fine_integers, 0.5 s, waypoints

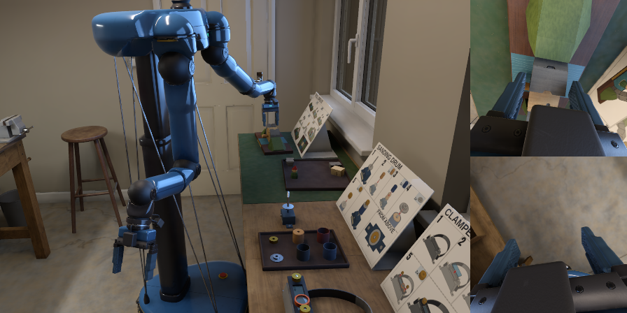R 60 -612 81, -4 -42 -91, -100 9 0, 94. L 234 777 106, 7 -18 -98, 94 34 0, 66. Base. Camera 572 -1386 765, -24 90 -37, 97 24 -3
6006,-61151,8149,18813,-20576,4174,9400,23408,77699,10623,17032,24391,-1633,6626,0,0,0

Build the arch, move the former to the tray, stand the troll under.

6006,-61170,8137,18815,-20579,4173,9400,24797,75605,14743,17396,24694,-561,6626,14,-16,-2
